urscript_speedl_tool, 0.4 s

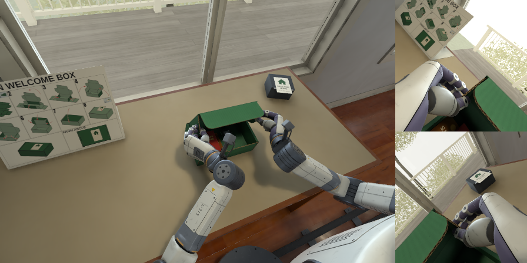R 275 602 531, -64 35 69, 73 0 68, 0, tips 16 41 124, 25 56 126, 6 55 125, -10 43 56, -22 42 51. L 55 601 451, 12 39 91, 99 0 -13, 1, tips 17 -41 124, 22 -57 126, 4 -56 126, -12 -53 121, -28 -51 109. Base. Camera 775, 7 80 59, 100 -9 0

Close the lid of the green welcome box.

speedl(in_tool([0.016, 0.007, 0.011, 0.01, -0.06, 0.00]), a=5) # right
rq_move(254) # right
set_thumb([0.000, 0.000, 0.000]) # right
set_index([0.000, 0.000, 0.000]) # right
set_middle([0.000, 0.000, 0.000]) # right
set_ring([0.000, 0.000, 0.000]) # right
set_little([0.000, 0.000, 0.000]) # right
speedl(in_tool([0.017, -0.058, 0.000, -0.37, -0.19, 0.18]), a=5) # left
rq_move(253) # left
set_thumb([-0.003, -0.002, -0.002]) # left
set_index([0.000, 0.000, 0.000]) # left
set_middle([0.000, 0.000, 0.000]) # left
set_ring([0.000, 0.000, 0.000]) # left
set_little([0.000, 0.000, 0.000]) # left
set_base([0.000, 0.000, 0.000])
